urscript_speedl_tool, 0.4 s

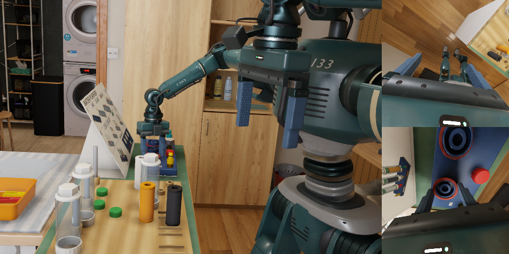R -109 455 1317, 3 100 -5, 87 0 49, 58. L 123 140 558, 0 100 0, -43 0 90, 110. Base. Camera 515, 2 25 97, 100 -7 0

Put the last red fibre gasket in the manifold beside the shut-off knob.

speedl(in_tool([0.003, -0.001, 0.030, 0.01, 0.11, 0.00]), a=5) # right
rq_move(143) # right
speedl(in_tool([0.000, 0.000, 0.000, 0.00, 0.00, 0.00]), a=5) # left
rq_move(0) # left
set_base([0.000, 0.000, 0.000])
